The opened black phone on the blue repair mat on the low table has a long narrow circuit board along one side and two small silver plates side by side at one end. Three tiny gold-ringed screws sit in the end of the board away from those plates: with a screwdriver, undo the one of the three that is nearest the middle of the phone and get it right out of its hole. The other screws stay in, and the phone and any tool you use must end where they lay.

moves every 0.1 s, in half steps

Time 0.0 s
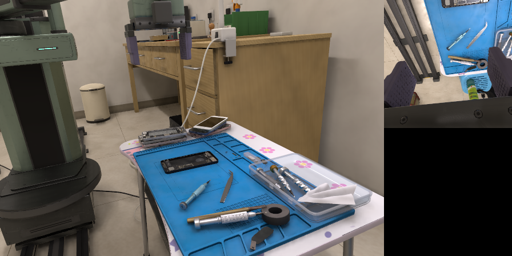C519 R486514387500600500592500538094e465465402

R500500500500500500460
R503500490500480500460
R506500473500450500460
R508500459500424500500
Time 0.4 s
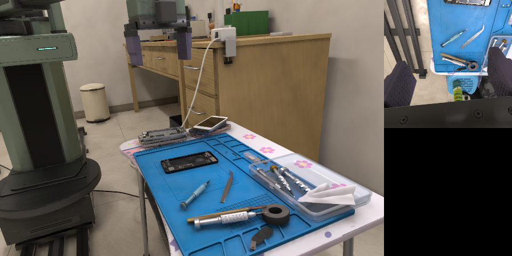C519 R487514383500600500579500561090e466465399

R512500453500410500500
R511500447500400500460
R511500445500394500460
R513500443500390500467
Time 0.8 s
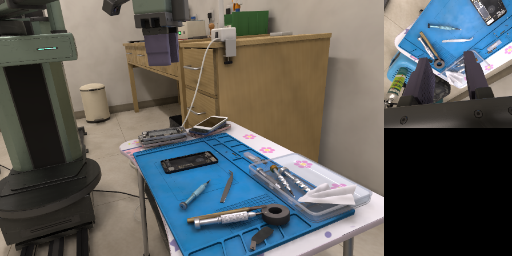C519 R489514372500600501513499599033e469465388

R513500443498388500500
R513500445498392500500
R513500447500398500500
R512500451500408500500
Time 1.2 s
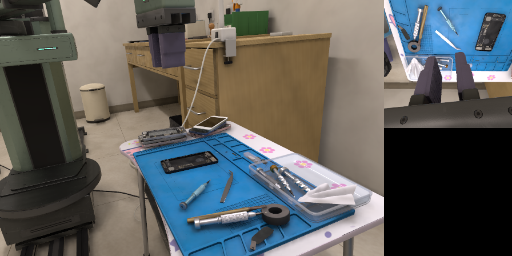C519 R492514359500600500437500578021e473465377

R508500459500418500500
R506500473500444500500
R503500488500476498500
hold
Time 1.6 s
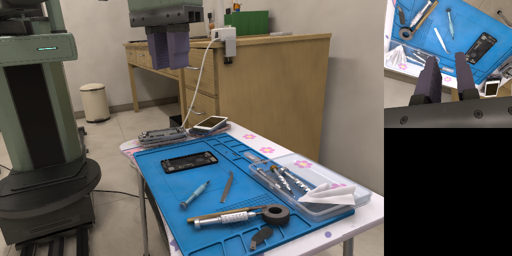C519 R493514354500600500414500552021e475465371

hold
hold
R500502500
R500510500e500510500
R500520500e500520500
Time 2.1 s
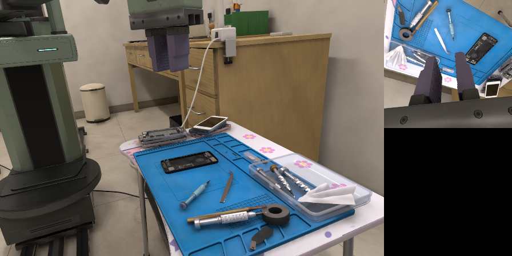C519 R493516354500600500415500552021e474466371

R500530500e500530500
R500540500e500538500
R500548500e500542500
R500554500e500544500
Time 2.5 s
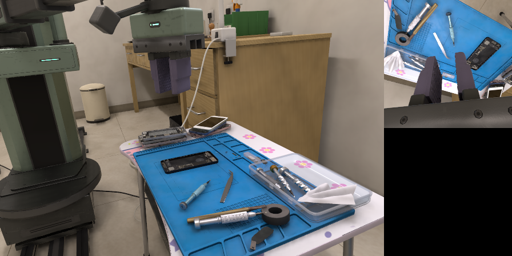C519 R493524354500600500415500552021e474474371

R500556500e502542500
R500558500e502542500
R500556500e500542500
R500554500e500542500
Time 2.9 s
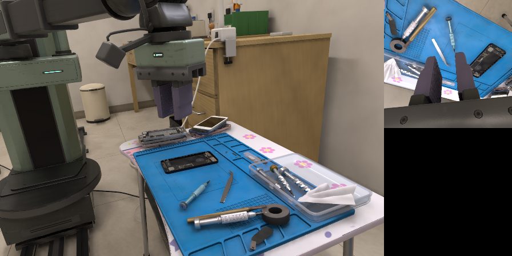C519 R493534354500600500415500552021e474484371

R500558500e500542500
R500558500e500542500
R500556500e500542500
R500556500e500542500
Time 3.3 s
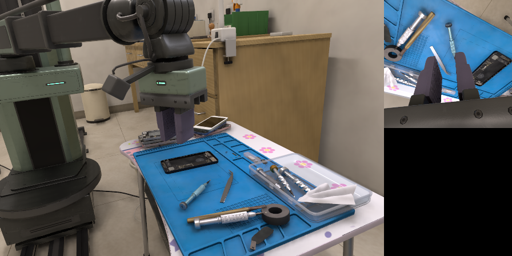C519 R493544354500600500415500552021e474494371

R500556500e500542500
R500558500e500542500
R500556500e500542500
R500556500e500542500
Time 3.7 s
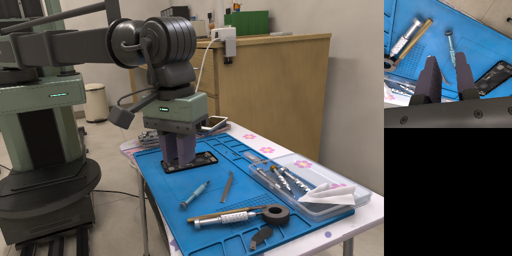C519 R493554354500600500415500552021e474504371

R500556500e502542500
R500556500e500542500
R500556500e502542500
R500556500e502542500
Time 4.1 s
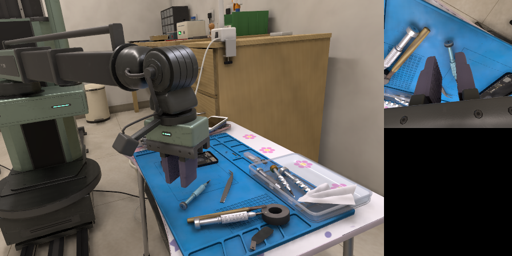C519 R493564354500600500415500552021e474514371

R500552500e502542500
R500544500e500542500
R500530500e500530500
R500514500e500514500
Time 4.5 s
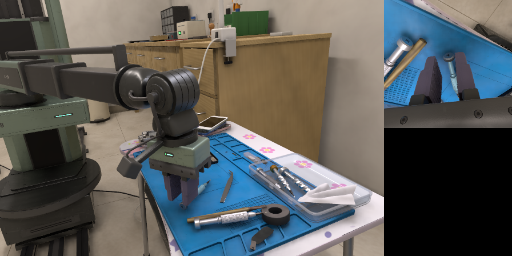C519 R493572354500600500415500552021e474523371

hold
hold
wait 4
R500502500
R500504500
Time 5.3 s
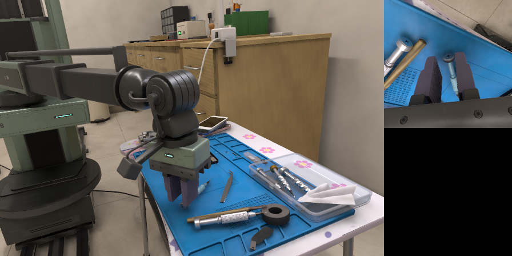C519 R493573354500600500415500552021e474524371

R500506500
R500506500
R500506500
R500508500
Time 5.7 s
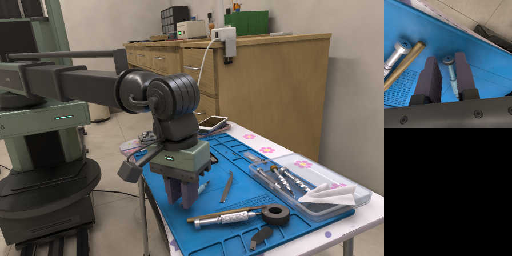C519 R493574354500600500415500552021e474525371

R500510500
R500510500
R500508500
R500508500
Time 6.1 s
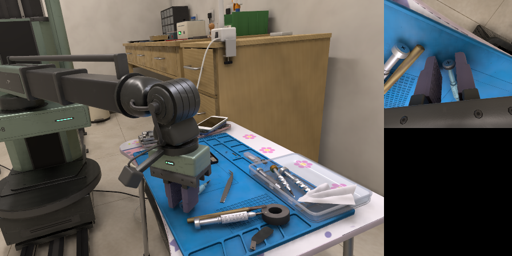C519 R493576354500600500415500552021e474527371

R500510500
R500510500
R500510500
R500508500
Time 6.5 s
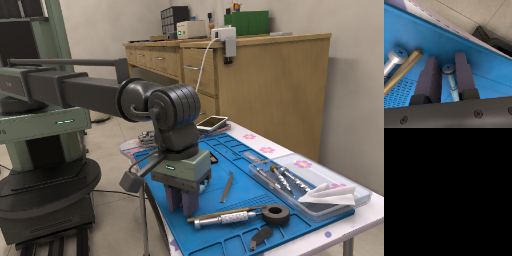C519 R493578354500600500415500552021e474529371

R500508500
R500508500
R500500500e500498500
hold
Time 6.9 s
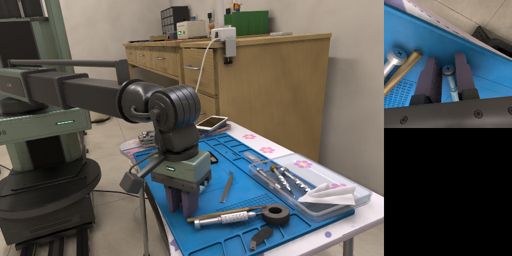C519 R493578354500600500415500552021e475530371

hold
hold
hold
R500500500500500500479
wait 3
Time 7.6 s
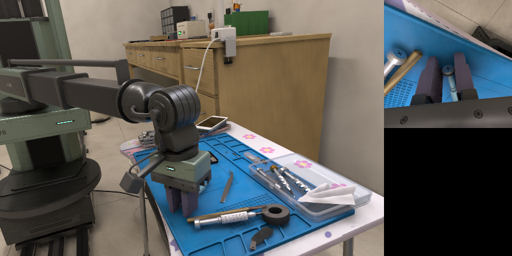C519 R493578354500600500415500552015e474530371

hold
hold
hold
hold
R500498500
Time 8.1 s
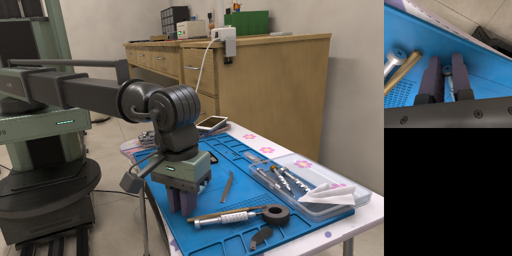C519 R493578354500600500415500552014e474530371

R500488500e500488500
R500472500e500472500
R500462500e500462498
R500466500e500466498
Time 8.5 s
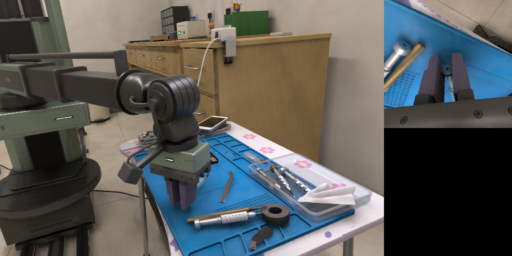C519 R493573354500600500415500552014e474525371

R500480500e500480500
hold
hold
R500502500498500500500
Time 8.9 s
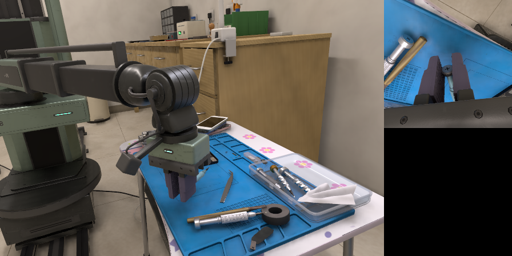C519 R493571354500600500415500552014e474522371

R498500496489500507500
R495498492477500514500
R495492492468500519500
R495486492464500523500
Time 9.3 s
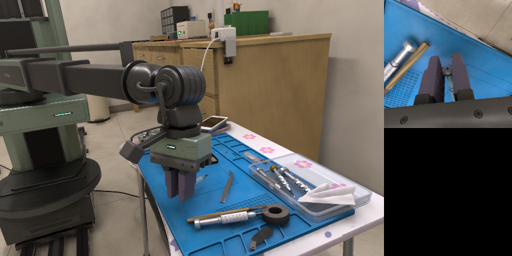C519 R492570353491598485415500552014e477522377

R495478490460500526500
R495468492456500526500
R496458496454500526500
R500450500454500528500
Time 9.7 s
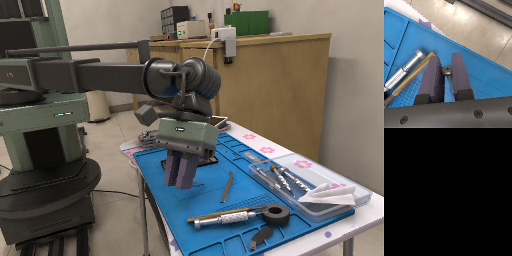C519 R491565352475587459415500552014e484522388

R502442504454500528500
R505434510452500528500
R509428515452500528500
R512426519454500528500
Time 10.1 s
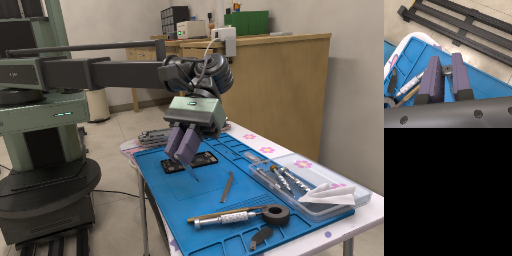C519 R492550353457557430415500552014e492522400

R514426525458500526500
R517428529460502524500
R517434529466502521500
R517444527472500519500
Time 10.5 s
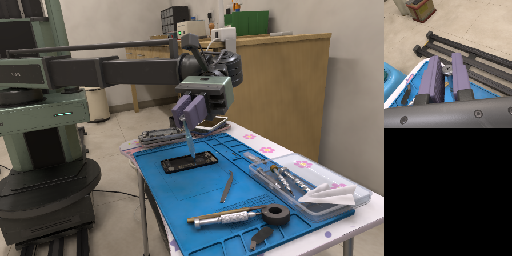C519 R495536358450529419415500552014e498522410

R510464517483500512500
hold
R500498498498500500500
hold
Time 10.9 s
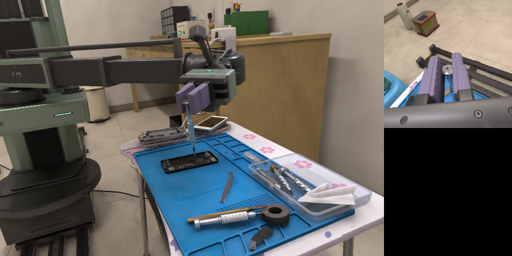C519 R497530361448517416415500552014e500522413

hold
R500508500e500510500
R500524500e500524500
R500540500e500538500
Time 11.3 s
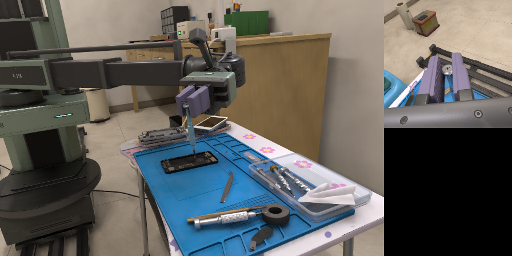C519 R497533361448517416415500552014e500524413

R500552500e500544500
R500556500e500544500
R500554500e500542500
R500550500e500542500
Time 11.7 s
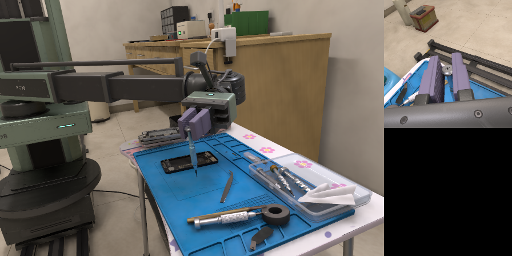C519 R497544361449519416415500552014e500535413

R500548500e500542500
R500542500e500542502
R500530500e500536502
hold
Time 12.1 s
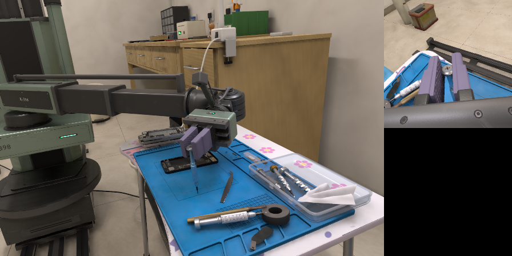C519 R497552361448518416415500552014e500544413

hold
hold
hold
R500504502502500500507
hold
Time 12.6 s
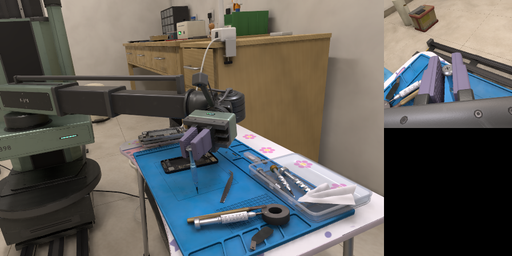C519 R497552361448516416415500552014e500544413

hold
R502504500
hold
R500504500502500498507
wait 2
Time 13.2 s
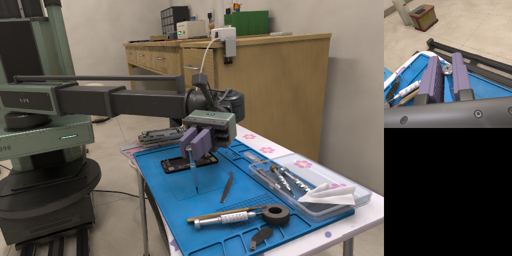C519 R497552361448517416415500552014e500544413

R502502500
hold
R500502500500500500500
R502502502
R507502509
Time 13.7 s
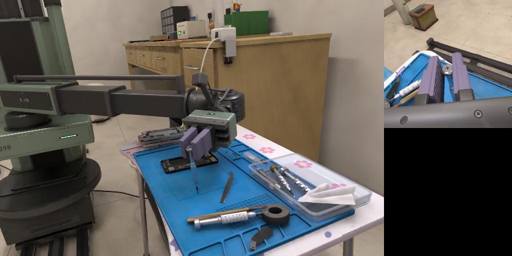C519 R497552361448517416415500552014e500544413

R512502519
R517504527502500500500
R519508532
R521512536504500498500
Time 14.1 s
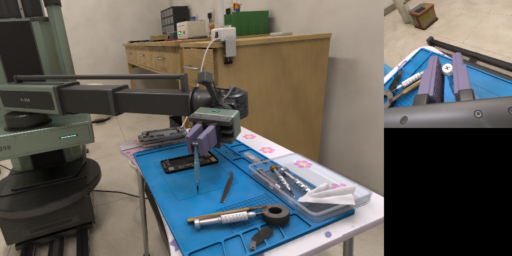C519 R500552367448517416415500552015e503544418

R523516536508500495507
R523520534511500493500
R521522532511500493500
R519524530511500493500
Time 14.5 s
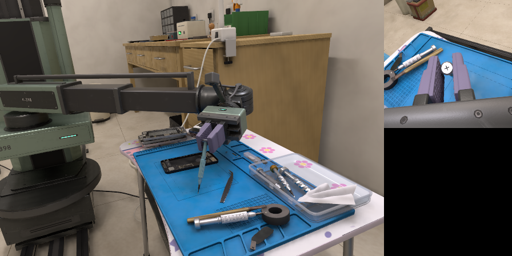C519 R505555375449524417415500552015e507544424

R519526528513500493500
R516526525513500493500
R514526523513500493500
R512526521513500493500
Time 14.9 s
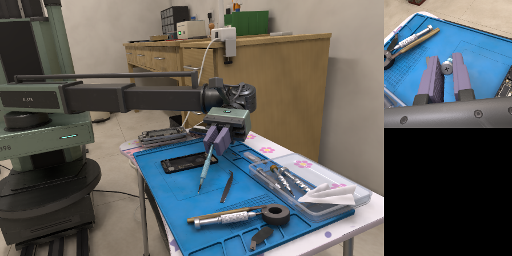C519 R509561381451535420415500552015e509544428

R510524519511500493500
R509522515511500493500
R509522513511500493500
R509522515513500491500
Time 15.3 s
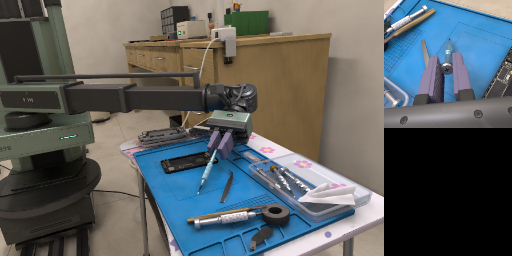C519 R511566384453544423415500552015e510544430

R509520515511500493500
R505512510508500495500
hold
hold
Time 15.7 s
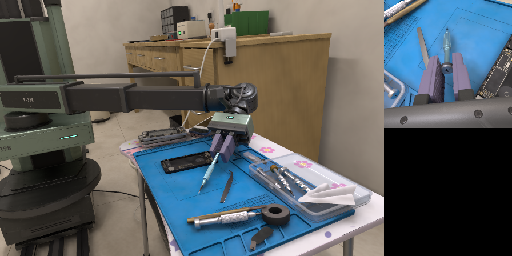C519 R512568386455550426415500552015e511544431

hold
R500502500
R500502500502500500500
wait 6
R500498500
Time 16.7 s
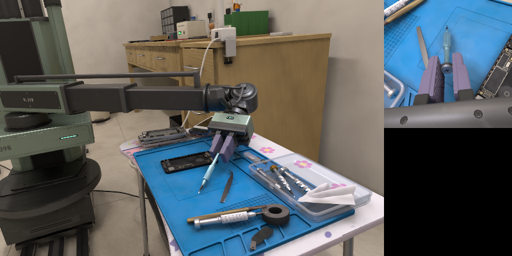C519 R512569386455550426415500552014e511544430

R500488500e502488500
R500476500e502474500
R500464500e502466500
R500454500e502460502
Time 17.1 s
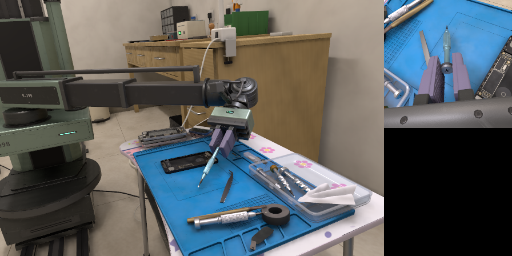C519 R512564386455551426415500552014e511539430

R500444500e504456504
R500446500e502458502
R500448500e502458502
R500450500e502458500
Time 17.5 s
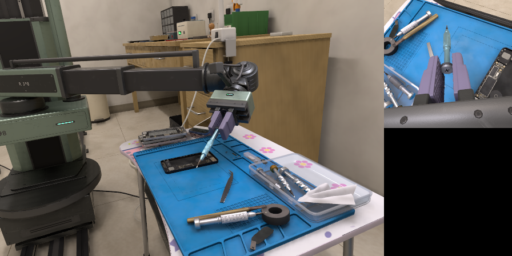C519 R512553386454549426415500552014e511529431

R500450500e502458500
R500452500e502458500
R500450500e502458500
R500450500e502458500
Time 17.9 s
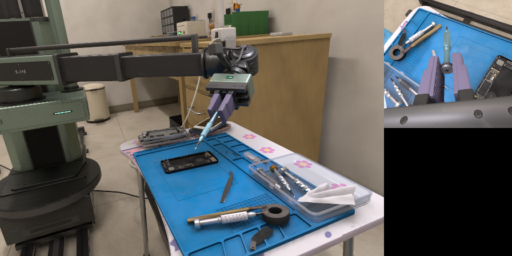C519 R512544386454549426415500552014e511519431

R500452500e502458500
R500452500e502458500
R500450500e502458500
R500454500e502458500
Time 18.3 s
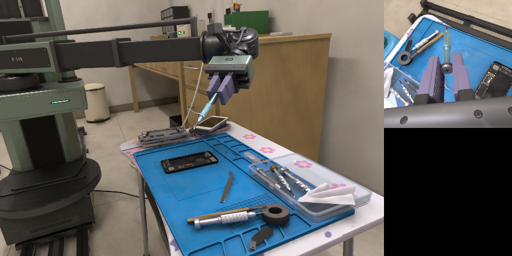C519 R512533386454549426415500552014e511509431

R500464500e500458498
R500478500e500472498
R500492500e502490498
hold
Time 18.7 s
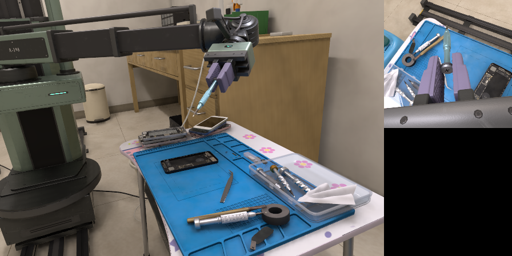C519 R512528386455551426415500552014e511503430

hold
R491522487513500493500
R481542472527500483500
R479552464534502479500
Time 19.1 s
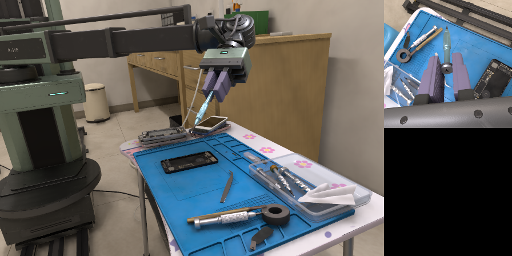C519 R510534382459563434415500552014e507503425

R479556464540500476500
R479556464542500474500
R479552468544500472500
R483548471546500472500
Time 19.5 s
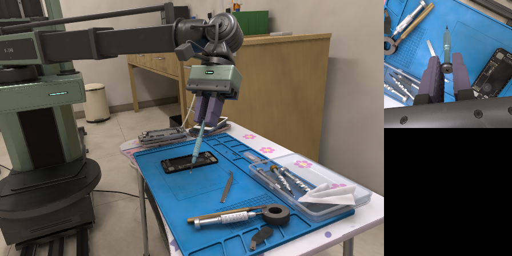C519 R505546375474588459415500552014e497503409

R486538475546500472500
R488528479544500474500
R488518481540500474500
R491510485536500477500
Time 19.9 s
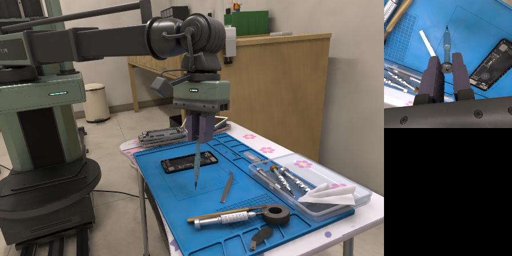C519 R503551370491599486415500552014e486503391

R491506489531500483500
R495502492517500490500
hold
hold
hold
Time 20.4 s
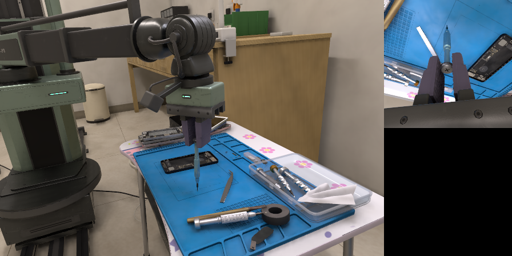C519 R502552369500600500415500552014e482503383

R500506500
R500518500e500518500
R500534500e500532500
R500546500e500542500
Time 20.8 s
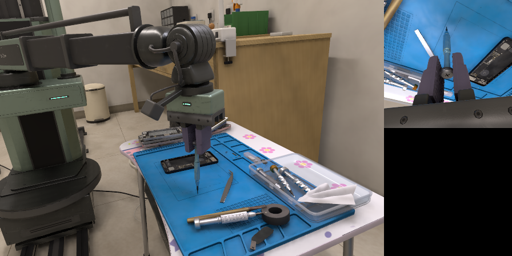C519 R501557369500600500415500552015e482507384

R502554500e500544500
R500548500e500544500
R500538498e500536498
R500518498e500518498
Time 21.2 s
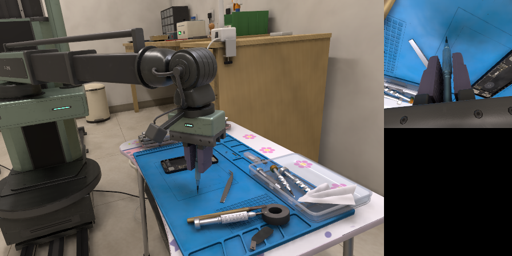C519 R502565369500600500415500552015e482517384

hold
R500500500
hold
R500500500
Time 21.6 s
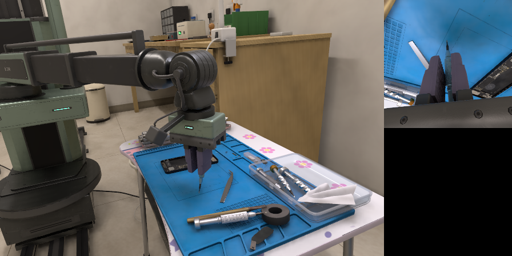C519 R502566369500600500415500552012e482517384

hold
hold
hold
hold
